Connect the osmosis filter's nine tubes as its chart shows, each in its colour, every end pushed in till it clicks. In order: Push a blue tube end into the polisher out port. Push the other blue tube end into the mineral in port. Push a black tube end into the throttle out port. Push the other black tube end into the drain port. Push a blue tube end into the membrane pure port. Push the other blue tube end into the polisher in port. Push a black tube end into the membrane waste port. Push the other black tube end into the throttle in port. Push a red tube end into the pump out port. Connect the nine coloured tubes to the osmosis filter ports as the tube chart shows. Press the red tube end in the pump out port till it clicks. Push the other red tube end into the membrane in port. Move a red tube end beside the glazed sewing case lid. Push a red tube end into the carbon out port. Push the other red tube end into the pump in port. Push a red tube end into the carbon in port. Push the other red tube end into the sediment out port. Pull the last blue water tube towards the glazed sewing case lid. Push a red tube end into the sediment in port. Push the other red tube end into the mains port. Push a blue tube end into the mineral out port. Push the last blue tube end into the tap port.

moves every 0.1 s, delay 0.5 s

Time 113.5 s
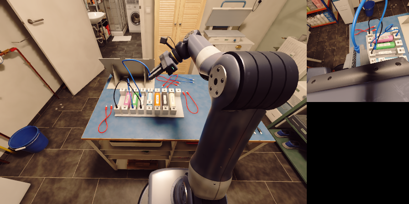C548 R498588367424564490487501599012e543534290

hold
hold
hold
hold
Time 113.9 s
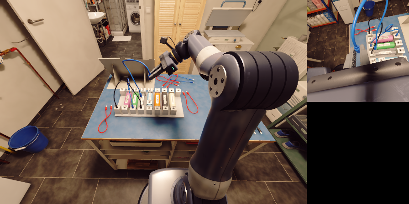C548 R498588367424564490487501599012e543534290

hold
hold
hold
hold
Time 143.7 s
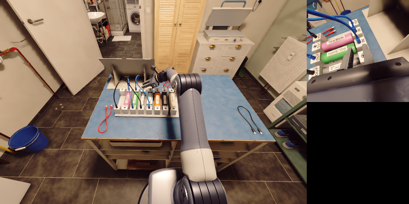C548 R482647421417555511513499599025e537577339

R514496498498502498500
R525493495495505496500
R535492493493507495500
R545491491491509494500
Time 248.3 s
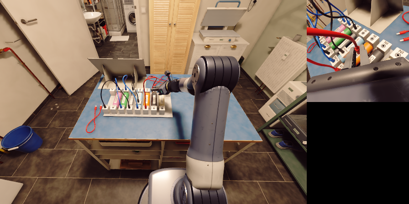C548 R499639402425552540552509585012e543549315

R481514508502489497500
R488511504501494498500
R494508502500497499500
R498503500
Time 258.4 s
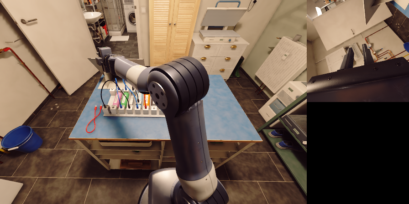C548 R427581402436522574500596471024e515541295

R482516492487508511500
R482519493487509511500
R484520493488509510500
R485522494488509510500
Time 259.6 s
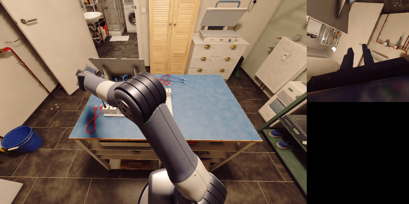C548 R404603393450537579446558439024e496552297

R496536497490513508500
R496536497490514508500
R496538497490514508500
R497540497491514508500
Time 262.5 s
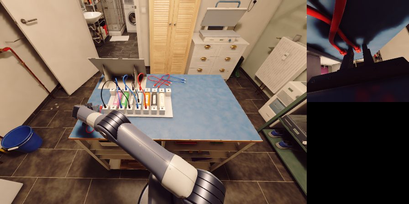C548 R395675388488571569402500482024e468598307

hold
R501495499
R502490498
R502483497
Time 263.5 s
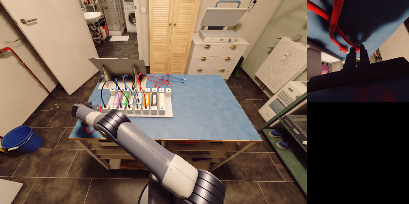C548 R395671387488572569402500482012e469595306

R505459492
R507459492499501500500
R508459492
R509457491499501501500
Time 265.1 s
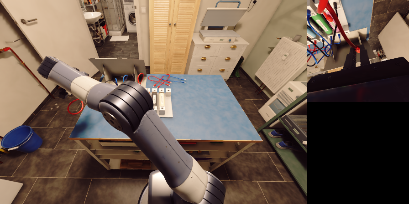C548 R412603375488577563401493489012e491553293

R544499496486510507500
R540499496486510508500
R537499497486510508500
R535499497486510507500
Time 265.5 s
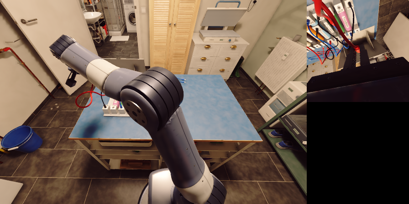C548 R431593373488584553401485500012e505542289

R533499496486510507500
R532498496486510507500
R531498497486510508500
R530498497486510508500
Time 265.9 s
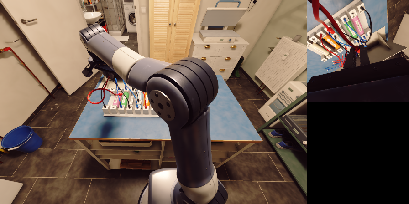C548 R450592372485591538405476518012e517537287

R529498497486510508500
R528498497485510507500
R528498496485510507500
R527498496486510508500
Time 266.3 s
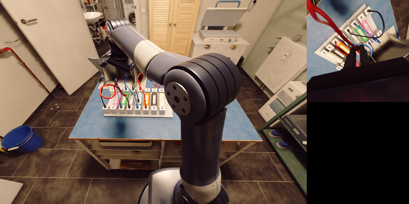C548 R464592370479596520412472538012e523535288

R527497497486510508500
R526497497486510507500
R525498497486510507500
R525498497486510508500
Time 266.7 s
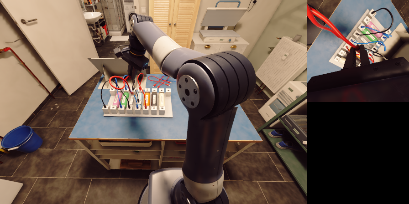C548 R476591370469595504423473557012e529535290

R525497498486510508500
R525497498486510508500
R524497498487509508500
R522497498488508507500
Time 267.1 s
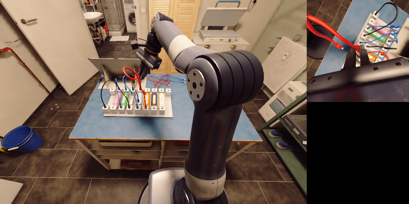C548 R487590369458590489436479574012e534536292

R519497498489507505500
R513497498492505504500
R508498499496503503500
R503499499498502501500
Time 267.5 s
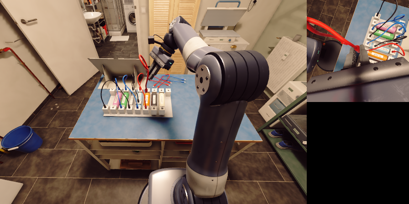C548 R498589368445581479450489586012e539537296

hold
R501499499500500500500
hold
hold
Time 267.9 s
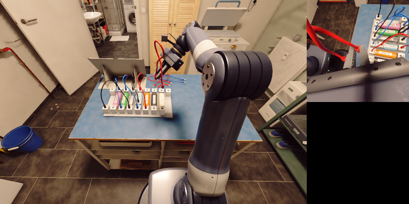C548 R506588368436572473461499592012e543538299

hold
hold
hold
hold
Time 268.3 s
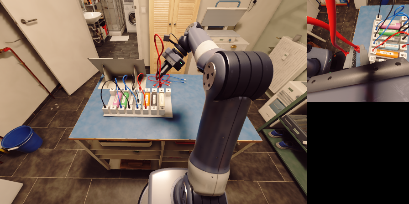C548 R507588368435571473462501593012e544538299

hold
hold
hold
hold
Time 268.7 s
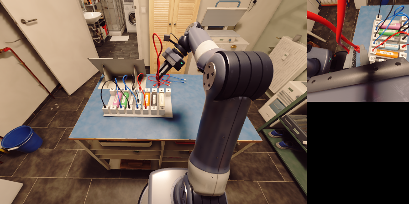C548 R507588368435571473462500593012e544538299

hold
hold
R503501499501499498500
R506502499503499496500
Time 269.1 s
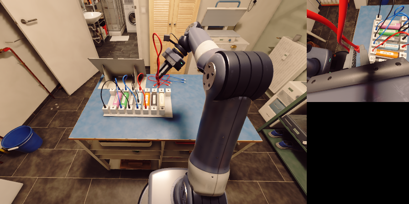C548 R507588368435571473462500593012e544538299

R511503500505499493500
R516505501506498490500
R520506502508497487500
R523507502509497485500
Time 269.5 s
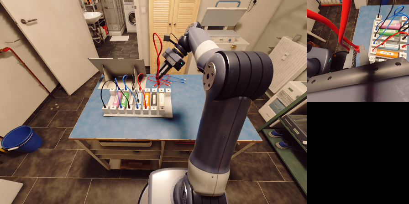C548 R507588368435571473462500593012e544538299

R524508502510497485500
R524507502510497485500
R524507502510497484500
R523507502510497484500
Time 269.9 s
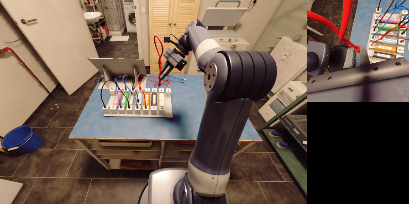C548 R511590368443578476460498592012e543537297

R524506503510497484500
R524505503509497485500
R524506503509497485500
R524505503510497485500
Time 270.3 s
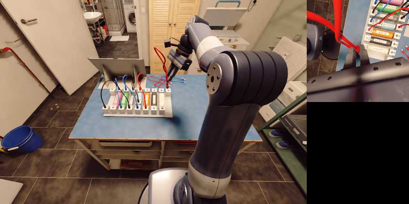C548 R521593370462592486455495589012e543535293

R524505503510497484500
R524505503510497484500
R523505503509497485500
R523504503509497485500
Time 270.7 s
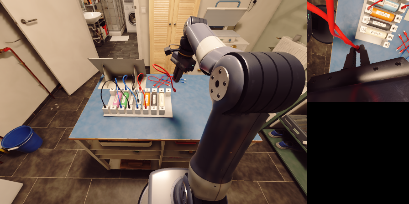C548 R531596371485599499449493586012e542533287

R524504503510497485500
R524504503510497484500
R524503503510497484500
R523503503510497485500
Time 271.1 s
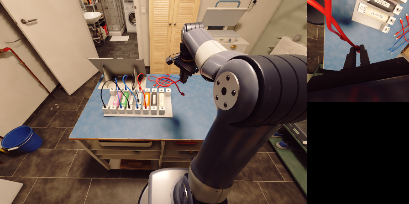C548 R542599373508599514443493582012e541531280

R523504503509497485500
R522506503509497486500
R519513505507498489500
R517521506505499492500
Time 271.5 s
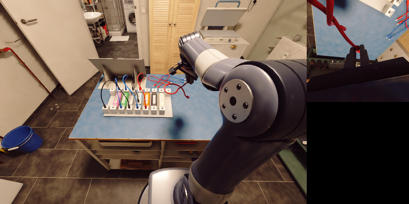C548 R552601375529591529438495578012e541530275

R515532508503499495500
R513540508502499497500
R512544509
R512544510
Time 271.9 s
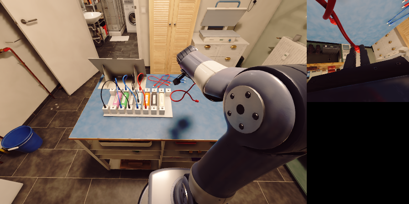C548 R562603376546578543433499575012e541530271

R514541512
R516539514
R520536517
R522532518
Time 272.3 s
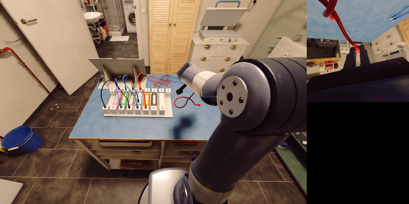C548 R568617380552571547432501573012e541531279

R523530519
R523530520
R523529520
R522527519
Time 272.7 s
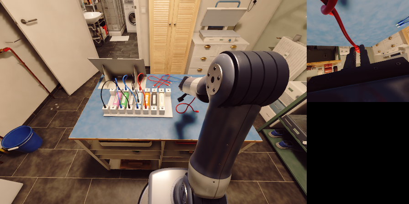C548 R574635385552571547432501573012e543536295

R519524516
R516522513
R513519511
R511517509
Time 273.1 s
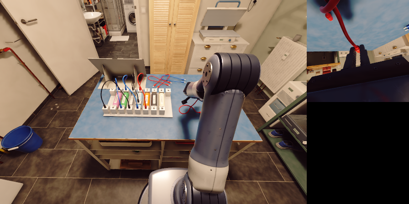C548 R584650394552571547432501574012e548545309

R510516508
R510517508
R509515507
R507512506
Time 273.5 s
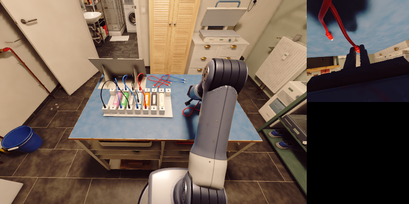C548 R592661401552571547432500574012e553554320

R505508503
R503504502
R502502500
hold
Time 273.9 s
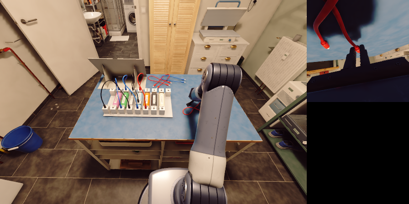C548 R597669405552571547432500574012e557561326

hold
hold
hold
hold
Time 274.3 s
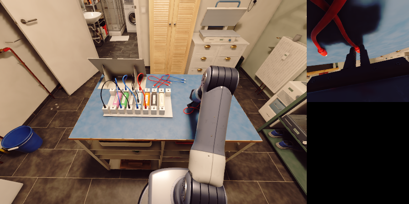C548 R599674408552571547432500573012e558564329

R499499499
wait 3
R500499499500500500512
hold
hold
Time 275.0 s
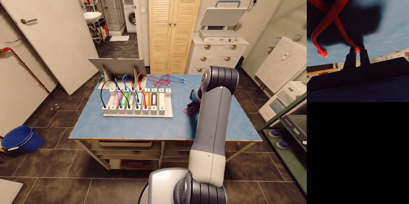C548 R599674408552571547432500573012e558565329

hold
R500495499
R500489499
R500481499
R500474498
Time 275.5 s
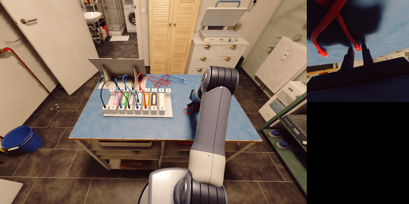C548 R599674408552571547432500573024e558565329

R500472498
R500478499
R501486500
hold
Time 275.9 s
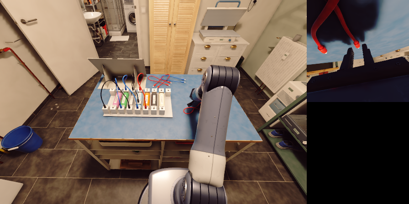C548 R599671408552571547432501573024e558563328

R500499499
hold
R500499499
R501498497500501500500
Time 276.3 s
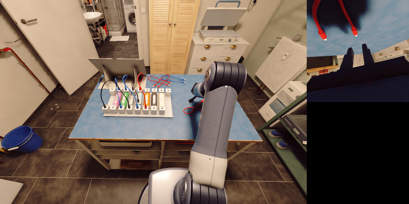C548 R599661408552571548432500573024e557557323

R503497492500503500500
R506497485500506501500
R510495479500510502500
R511495475499513502500
R511496474498515502500
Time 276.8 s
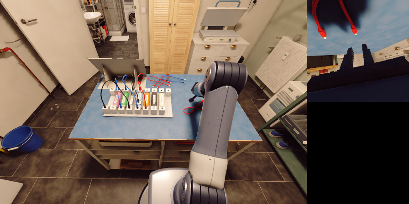C548 R599660408552571547432500573024e557557322

R510500476498516503500
R508507479499516503500
R506514484499513502500
R504519489499510501500
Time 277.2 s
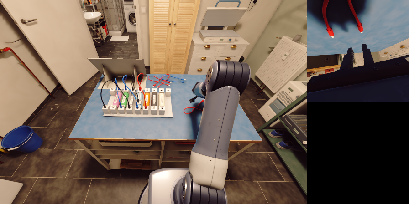C548 R601659402555572542439500579024e557555320

R503518493500507501500
R501513496
R500507498
hold
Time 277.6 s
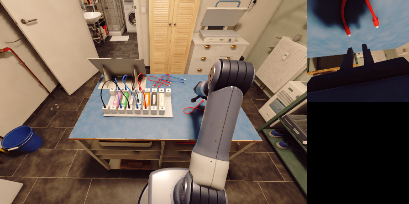C548 R606659392560575527459500591024e557554319

R500500499
hold
hold
R500504499
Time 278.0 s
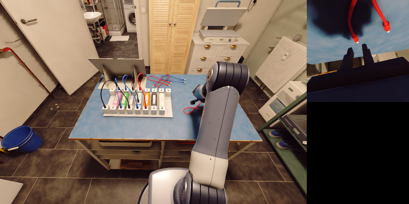C548 R607667389562576520469500595024e558557323

R501509499
R501512500
R501513500
R500511499
R500507499
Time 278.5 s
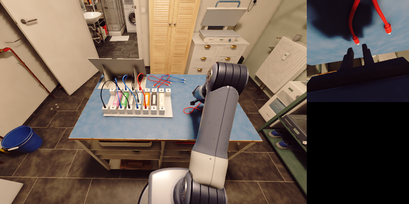C548 R607667389562576520469500595024e558558323

R500503499499500500500
hold
hold
R500499499500500500475
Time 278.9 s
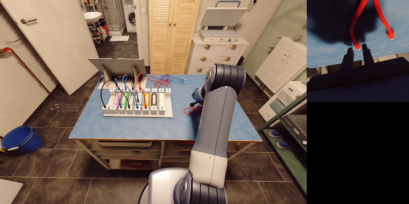C548 R607673389562576520469500595024e559561326

hold
hold
hold
hold
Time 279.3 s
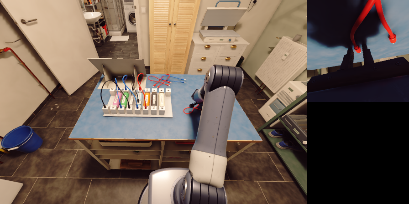C548 R607675389562576520469501595024e560562327

hold
hold
hold
R499496499501499500500
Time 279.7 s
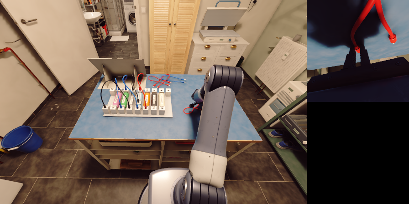C548 R607675389562576520469501595013e560562327

R497490498
R493482497501498499500
R488474496500496498500
R481467494498493497500
R476464492497490497500
R471464491495487496500
R468467490493486495500
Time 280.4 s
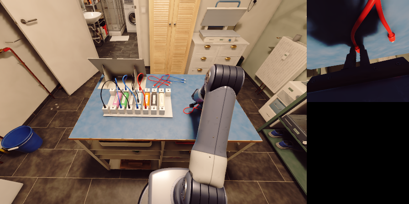C548 R607673389561576521468500595012e559561326

R468471489492485494500
R469475489492485494500
R471477490491485494500
R472479491491485494500
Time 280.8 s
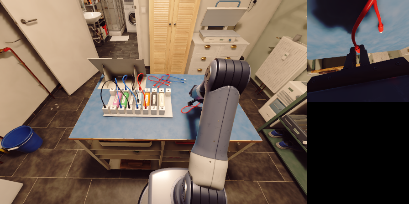C548 R599660387562574526458503591012e553551317

R474482492491485494500
R475483492491485494500
R477483492491485494500
R478484492491485493500
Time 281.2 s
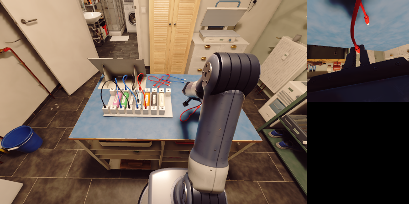C548 R585647382562572532440517578012e546542306

R479485493491485492500
R479485493491486492500
R480486493491486493500
R481486494491486493500
